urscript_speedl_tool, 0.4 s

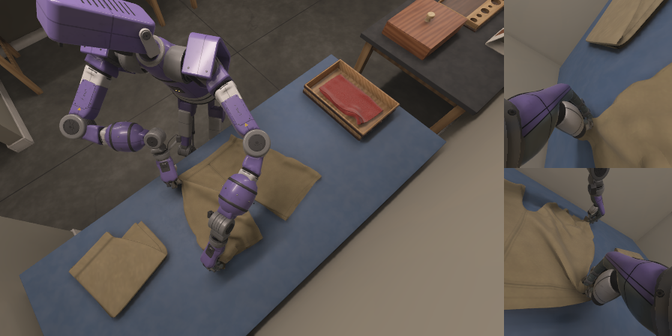R -357 1023 371, 1 100 -3, 24 -4 -97, 0, tips 11 50 120, 22 55 125, 3 59 126, -12 50 122. L -164 1023 40, 22 95 -20, 67 0 74, 0, tips 16 -47 121, 20 -58 125, 4 -53 124, -13 -51 122. Base. Camera 1059, -3 92 38, 100 3 0

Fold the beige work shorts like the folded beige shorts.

speedl(in_tool([0.012, 0.016, -0.046, 0.00, 0.00, 0.02]), a=5) # right
rq_move(255) # right
set_thumb([0.000, 0.000, 0.000]) # right
set_index([0.000, 0.000, 0.000]) # right
set_middle([0.000, 0.000, 0.000]) # right
set_ring([0.000, 0.000, 0.000]) # right
speedl(in_tool([-0.055, 0.002, -0.123, -0.01, 0.02, -0.02]), a=5) # left
rq_move(255) # left
set_thumb([0.000, 0.000, 0.000]) # left
set_index([0.000, 0.000, 0.000]) # left
set_middle([0.000, 0.000, 0.000]) # left
set_ring([0.000, 0.000, 0.000]) # left
set_base([0.000, 0.000, 0.000])
